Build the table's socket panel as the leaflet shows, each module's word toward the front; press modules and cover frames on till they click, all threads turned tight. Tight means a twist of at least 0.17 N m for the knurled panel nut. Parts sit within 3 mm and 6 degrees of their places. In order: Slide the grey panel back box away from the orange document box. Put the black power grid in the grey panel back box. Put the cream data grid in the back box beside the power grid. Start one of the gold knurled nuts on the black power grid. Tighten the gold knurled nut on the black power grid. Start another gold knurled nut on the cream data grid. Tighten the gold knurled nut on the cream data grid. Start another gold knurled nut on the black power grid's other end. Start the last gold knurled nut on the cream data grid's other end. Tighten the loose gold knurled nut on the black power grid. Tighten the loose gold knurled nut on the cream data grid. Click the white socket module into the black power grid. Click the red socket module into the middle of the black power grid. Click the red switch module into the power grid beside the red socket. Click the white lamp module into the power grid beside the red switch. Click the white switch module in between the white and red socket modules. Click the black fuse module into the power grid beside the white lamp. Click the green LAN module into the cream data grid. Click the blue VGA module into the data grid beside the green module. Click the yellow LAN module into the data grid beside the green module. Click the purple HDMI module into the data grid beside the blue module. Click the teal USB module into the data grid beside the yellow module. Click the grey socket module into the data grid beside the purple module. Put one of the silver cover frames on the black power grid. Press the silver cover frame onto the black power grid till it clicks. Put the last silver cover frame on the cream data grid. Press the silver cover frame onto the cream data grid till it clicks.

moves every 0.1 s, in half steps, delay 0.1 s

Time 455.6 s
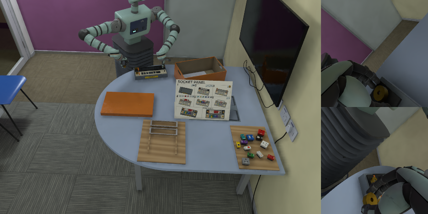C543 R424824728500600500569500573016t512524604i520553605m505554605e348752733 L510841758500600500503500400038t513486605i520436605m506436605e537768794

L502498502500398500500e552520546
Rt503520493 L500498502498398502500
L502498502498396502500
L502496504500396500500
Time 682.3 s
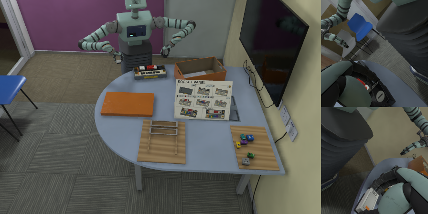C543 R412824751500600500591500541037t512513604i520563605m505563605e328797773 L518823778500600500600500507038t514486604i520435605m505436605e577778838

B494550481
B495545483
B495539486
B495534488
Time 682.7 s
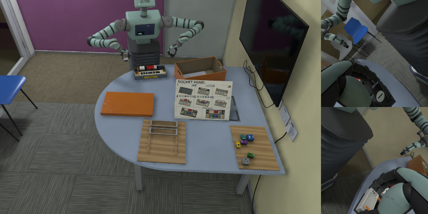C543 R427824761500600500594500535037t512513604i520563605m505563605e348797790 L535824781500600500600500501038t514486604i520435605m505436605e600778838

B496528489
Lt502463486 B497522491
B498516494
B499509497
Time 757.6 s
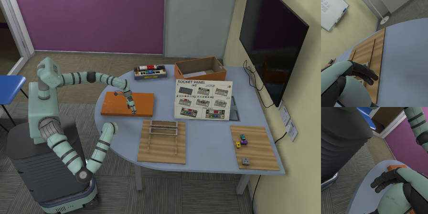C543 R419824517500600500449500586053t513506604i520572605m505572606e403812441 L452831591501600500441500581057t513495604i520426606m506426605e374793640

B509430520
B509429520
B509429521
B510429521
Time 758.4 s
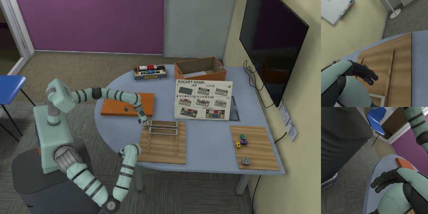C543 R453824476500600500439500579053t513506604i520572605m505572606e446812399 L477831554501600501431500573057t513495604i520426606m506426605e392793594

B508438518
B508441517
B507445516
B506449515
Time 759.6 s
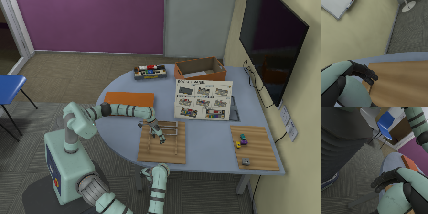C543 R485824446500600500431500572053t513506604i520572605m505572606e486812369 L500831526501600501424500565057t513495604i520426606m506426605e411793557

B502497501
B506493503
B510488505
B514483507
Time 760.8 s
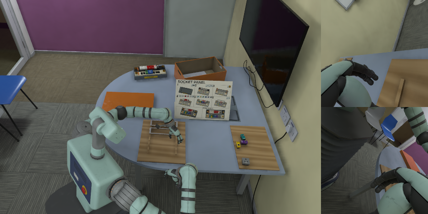C543 R525824445500600500424500565053t513506604i520572605m505572606e534812368 L533831526501600501418500558057t513495604i520426606m506426605e443793548

B543449520
B544448521
B545446521
B546445521
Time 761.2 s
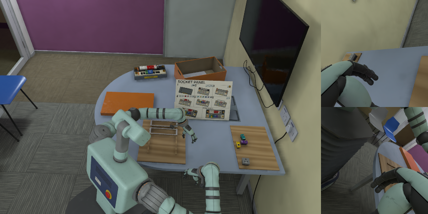C543 R550824447500600500421500561053t513506604i520572605m505572606e558812370 L553831528501600501415500553057t513495604i520426606m506426605e459793545

B546445522
B546446522
B545446522
B544447521
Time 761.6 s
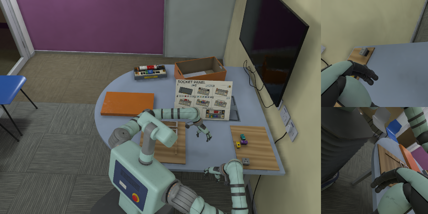C543 R580824450500600500417500556053t513506604i520572605m505572606e593812374 L578831531501600501412500547057t513495604i520426606m506426605e482793542

B543448520
B542450519
B540453519
B537456518
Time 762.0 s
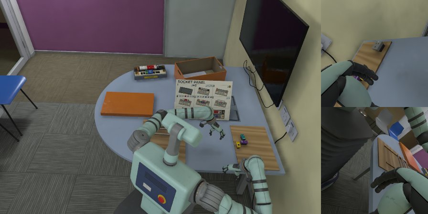C543 R607824455500600500414500550053t513506604i520572605m505572606e626812380 L600831535501600501409500542057t513495604i520426606m506426605e504793541

B534459516
B531462514
B528466513
B524471512
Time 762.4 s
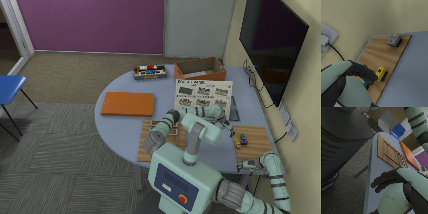C543 R628824460500600500411500546053t513506604i520572605m505572606e651811386 L617831540501600501407500537057t513495604i520426606m506426605e522793541

B520476510
B516480508
B512485506
B508490504
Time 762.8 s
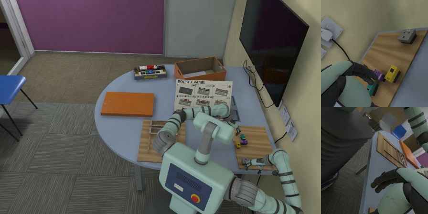C543 R641824464500600500410500543053t513506604i520572605m505572606e669811391 L627831543501600501406500534057t513495604i520426606m506426605e533793541

B504495502
hold
hold
hold
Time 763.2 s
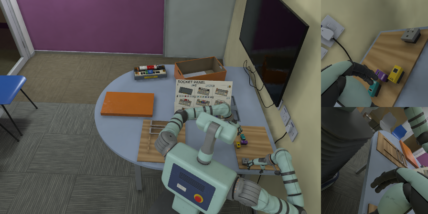C543 R642824464500600500410500543053t513506604i520572605m505572606e670811392 L628831544501600501406500534057t513495604i520426606m506426605e535793542

hold
L502498496500486500500
L505498492500470500500
L505498486500452500500
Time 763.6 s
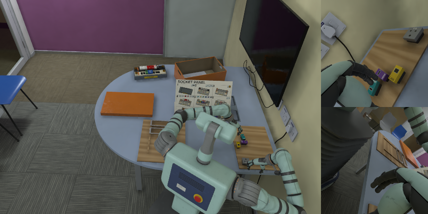C543 R642824464500600500410500543053t513506604i520572605m505572606e670812392 L629831543500600501404500527057t513495604i520426606m506426605e535793542

L508500483500438500500
L510500481500430498500
L512500481498426498500
L512502481498424498500
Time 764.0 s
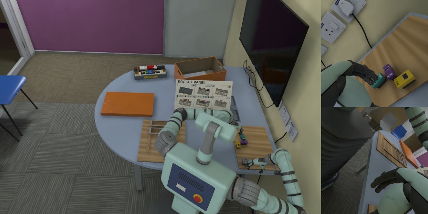C543 R642824464500600500410500543053t513506604i520572605m505572606e670812392 L631832540500600501402500480057t513495604i520426606m506426605e534790542

L512502479500424500500
L512502481500424500500
L512502481500424500500
L512506481500426500500
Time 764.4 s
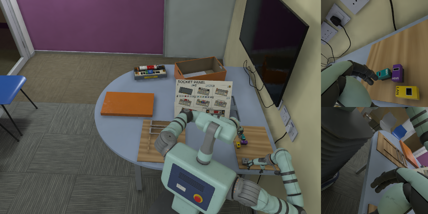C543 R642824464500600500410500543053t513506604i520572605m505572606e670812392 L635833536500600500434500424057t513495604i520426606m506426605e546789537

L512508479500426500500
L510510481500428500500
L508512483500436502500
L505516486500452502500
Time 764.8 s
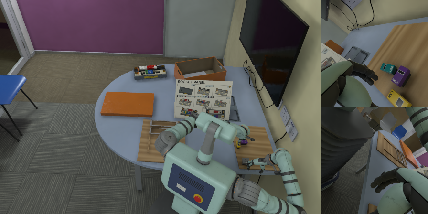C543 R642824464500600500410500543053t513506604i520572605m505572606e670812392 L638836532500600500482500402057t513495604i520426606m506426605e560789527

L501516490500470500500
L499510494500486500500
hold
hold
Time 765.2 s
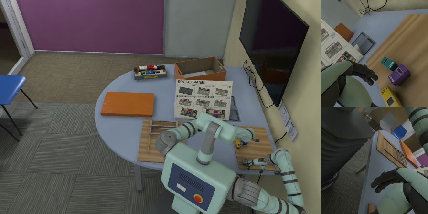C543 R642824464500600500410500543053t513506604i520572605m505572606e670812392 L638839531500600500496500400057t513495604i520426606m506426605e563790523

hold
L496508500
L496522500
L496524500
L496522500t500496500i500502500m500503500
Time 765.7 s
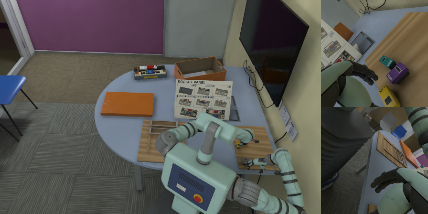C543 R642824464500600500410500543053t513506604i520572605m505572606e670812392 L638842531500600500495500400057t513495604i520426606m506426605e564791522

L496520500t500494500i500504500m500505500
L496516500m500505500
L496508500t500495500i500504500m500505500
Lt500495500i500504500m500505500
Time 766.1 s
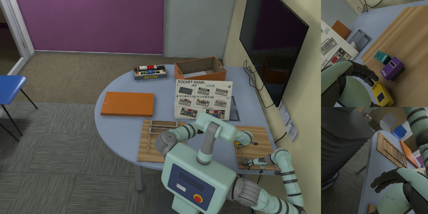C543 R642824464500600500410500543053t513506604i520572605m505572606e670812392 L638847531500600500495500400048t513490604i520430606m506431605e563794521

Li500504500m500505500
Lt500496500i500505500m500505500
Lt500501500i500505500m500500499
Lt500499500i500501500m500501500
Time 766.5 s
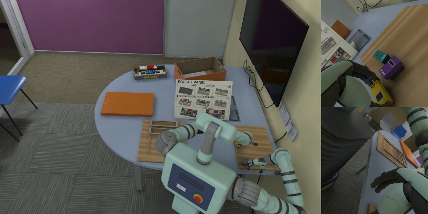C543 R642824464500600500410500543053t513506604i520572605m505572606e670812392 L638847531500600500495500400041t513488604i520434606m506434606e563794521

L496492500t501485498i500506499m500507498
L496476498t502470492i499512497m499514496
R498496502500502500500 L496456498t503462487i498518496m499519494
R499498512500514500500 L496436500i498518496
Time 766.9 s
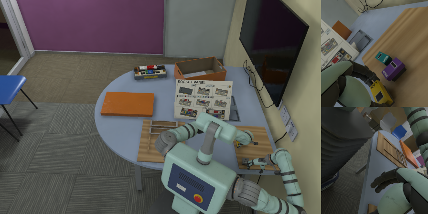C543 R642824464500600500410500543053t513506604i520572605m505572606e670812392 L638844531500600500495500400038t513486604i520435605m505435605e563793522

R500500524500528500500 L492424499500504500500t504463486i498520495m499520493
R502502540500544500500 L476434498500516500500
R503504553500560500500e488526523 L458452498500530500500m500520493
R504506563500570498500e487528529 L438470500500548500500
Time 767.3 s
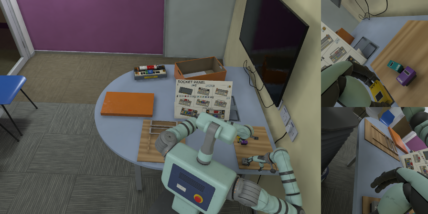C543 R643825472500600499429500570053t513506604i520572605m505572606e669815395 L634829531500600501483501401038t513485604i519435605m505435605e557787530

R503506569502576498500e490522535 L420484498500560502500
R503504571502578498500e492518541 L408492494500568502500e385516560
R505504571502578498500e491512551 L406494494498572502500
R505506571502578498500e490508559 L406492496498572502500
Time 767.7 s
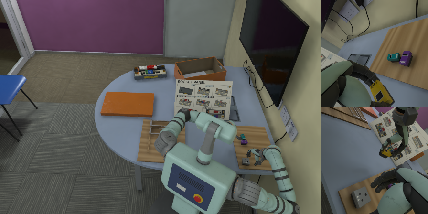C543 R644827486500600499472501596053t513506604i520572605m505572606e668817401 L618827530501600501444501417038t513485604i520435605m506435605e540789540

R505506569502578498500t500499500i500501500m500501500e489508569 L406494496500572502500
R505506571502580498500e486504581 L406494496500572502500
R507506571502580498500e481502588 L406494496498574502500
R507504571502578498500e472500594 L406494496498574502500
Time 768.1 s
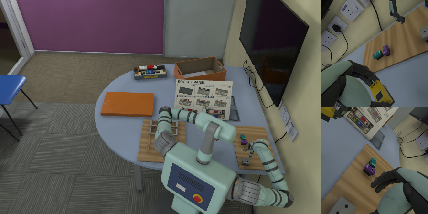C543 R646830504499600499537501593055t513506604i520573606m505573606e665818421 L595826529500600501406500465038t513485604i520435605m506435605e504790547

R505504569502578498500e462498599 L406494494498572500500
R505504569502578498500 L406492494498572500500
R505506569500578498500 L408492494498572502500t502464486
R505506569500578498500 L410492497498572502500
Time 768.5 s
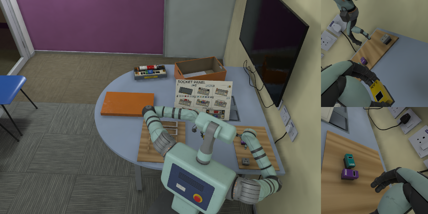C543 R648831519498600499583502556055t513506604i520573605m505573606e655817442 L574825528500600501402500519038t513485604i520435605m506435605e480784542

R507508567500578496500 L412494497498570500500
R506512563500572496500 L422494496498562500500
R502518555502562498500 L434492495498554502500
R502522534502544498500 L452494497498540502500
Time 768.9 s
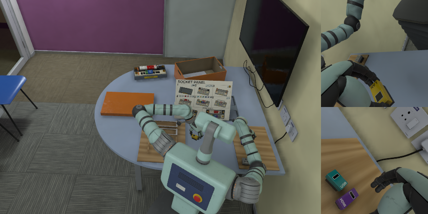C543 R649835534499600499600501506055t513506604i520573605m505573606e638811461 L557824528501600501422500562038t512486604i520435605m506435605e468779537

R504524517502526496500 L468496497500528502500
R504514504502512498500 L484496496
L494498497500504500500
R498496498
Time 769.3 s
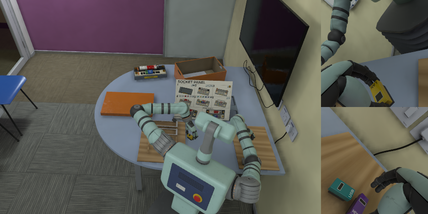C543 R650839537499600499600500493055t513506604i520573605m505573606e635809465 L553824528500600501430500571038t512486604i520435605m506435605e467778536

hold
L500496498500500502500
hold
hold
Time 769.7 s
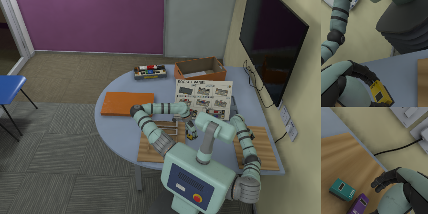C543 R650839537500600500600500493055t513506604i520573605m505573606e635808465 L553824528500600500430500572038t512486604i520435605m506435605e467778536

hold
hold
R501496494 L502498496
R501496492 L505498494
Lt504463486
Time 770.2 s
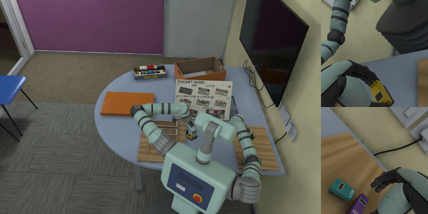C543 R650839537500600500600500494055t513506604i520573605m505573606e635809465 L553824528500600500430500572038t512486604i520435605m506435605e467778536

hold
hold
R500508496
R500522496
R500524496498500500500
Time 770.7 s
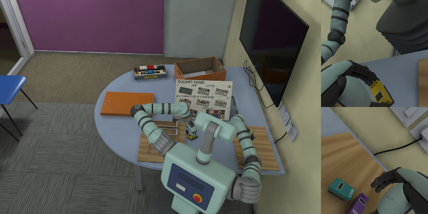C543 R650840536500600500600500493055t513506604i520573605m505573606e636809464 L553824527500600500430500572038t512486604i520435605m506435605e467778536

R500522496t500503500i500498500m500497500
R498518496t500506500i500496500m500495500
R499516494m500495500
R500508496t500505500i500496500m500495500
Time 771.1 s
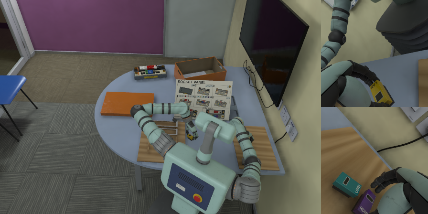C543 R650846536500600499600500493050t513508604i520571605m505571606e635810464 L553824527500600500430500572038t512486604i520435605m506435605e467778536

Rt500504500i500495500m500494500
Rt500504500i500495500m500494500
R498496496t500499500i500495500m500499500
Ri501500500m500499499
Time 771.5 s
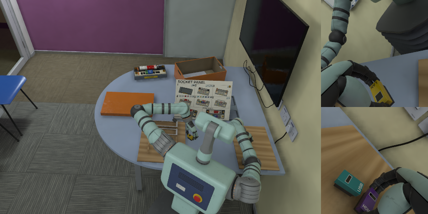C543 R650847536500600499600500494041t513512604i520566606m505565606e635810464 L553824527500600500430500572038t512486604i520435605m506435605e467778536

Rt501515498i500494499m500492498
R500492496t502530493i499488498m500486496
R500474496t503539487i498482496m499481494e504488504
R500452496t503537487m499481493e503484506
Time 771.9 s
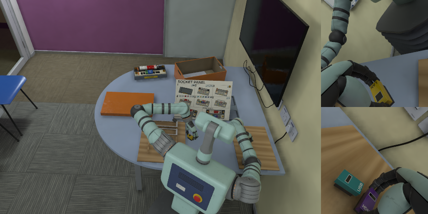C543 R650847536500600499600500494039t513513604i520565605m506564605e635811464 L553824527500600500430500572038t512486604i520435605m506435605e467778536

R501434494500498500500t504537487i498480495m499479493e501484506
R499426490500492500500e502490504 Lt505463486
R502438478500478500500e518506486
R508456465500462500500
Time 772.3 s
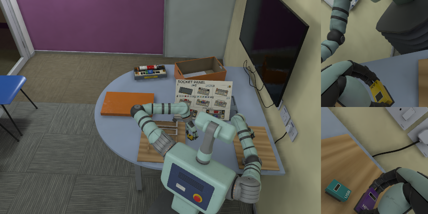C543 R650834536499600499600501496037t513514605i520564605m505564605e636808464 L553824527500600500430500572038t513486604i520435605m506435605e467778536

R513474451500444500500
R514486441500432500500
R515492437500424500500t503538486m499481493
R515492435498422500500
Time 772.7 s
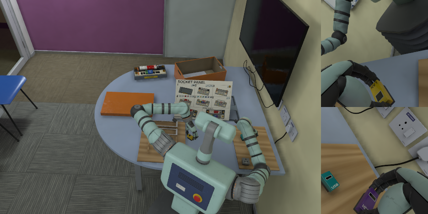C543 R652828527500600500594500535037t513513605i520564605m505563605e649814452 L553824527500600500430500572038t514486604i520435605m506436605e467778536

R515494433498422502500
R515494431498422502500
R518494425500422502500
R521494418500422502500
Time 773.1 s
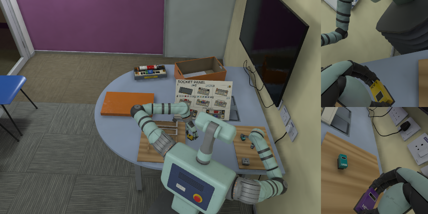C543 R656827511501600500552500585037t513513605i520564605m505563605e666815423 L553824527500600500430500572038t514486604i520435605m506436605e467778536

R524492408500424502500
R525490398500430502500e516496389
R525490394500446502500e505496394
R525492394500460502500e498490399
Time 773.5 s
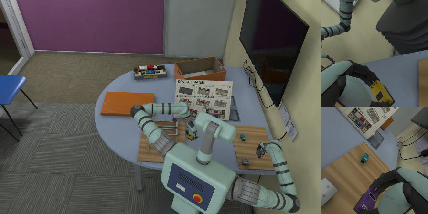C543 R660826493501600500506500600037t513513605i520564605m505563605e670814404 L553824527500600500430500572038t514486604i520435605m506436605e467778536

R525492396498468500500e494486403
R522492402498474500500e489484414
R518492423498482502500e489488434
R514494447498488502500
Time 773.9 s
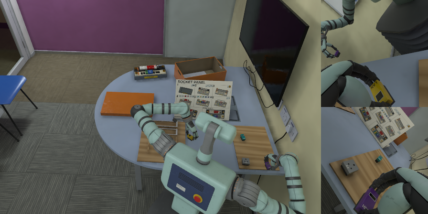C543 R666824469501600501479499598037t513513605i520564605m505563605e667811379 L553824527500600500430500572038t514486604i520435605m506436605e467778536

R507498473
R501498490
hold
hold
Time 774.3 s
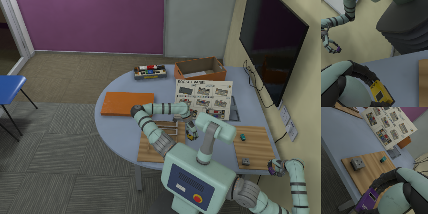C543 R668824464500600500476500597037t513513605i520564605m505563605e667811376 L554824527500600500430500572038t514486604i520435605m506436605e467778536

Rt502538486 Lt502463486i499519495
hold
R500498500 L498498500
hold
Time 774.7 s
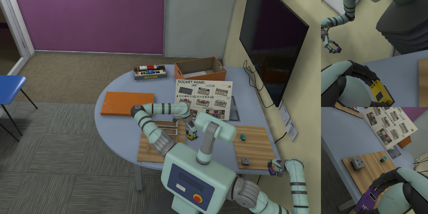C543 R668824464500600500476500597037t513513605i520564605m505563605e667810376 L554824527500600500430500572038t513486604i521436605m506436605e467778536

R498498500
hold
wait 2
B499501500
B496505498
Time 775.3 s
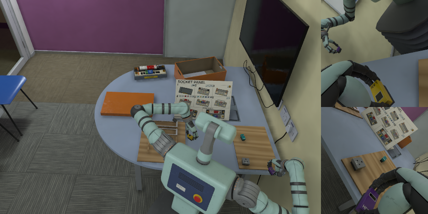C543 R668824464500600500476500597037t512513605i520564605m505563605e667811377 L553824527500600500430500572038t512486604i521436605m506436605e467778536

L496496498 B492511496
B487516495
B482522493
B478527491
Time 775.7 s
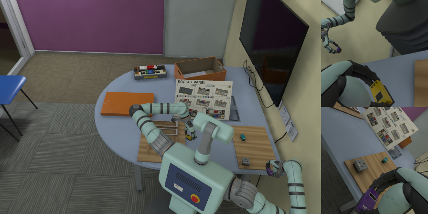C543 R663824462500600500477500597037t512513605i520564605m505563605e661810375 L550824527499600500431499572038t512486604i521436605m506436605e463778536

Lt505463486i498518496 B475532490
B471537488
B468541486
B465544485
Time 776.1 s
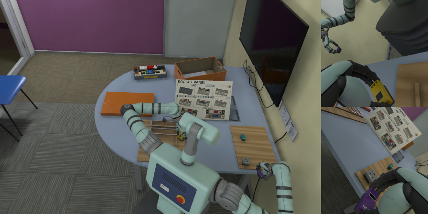C543 R647824458500600500480500598037t512513605i520564605m505563605e642810370 L535824526499600500433499574038t513486604i521436605m506436605e449778538

B462548485
L496498500 B460551484
B459553483
B458554482
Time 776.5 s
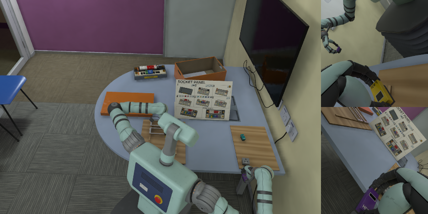C543 R622824451500600500484500599037t512513605i520564605m505563605e613810365 L513824525500600500437499578038t514486604i521436605m506436605e428778541

B456555482
B456556482
B457556482
B457555482
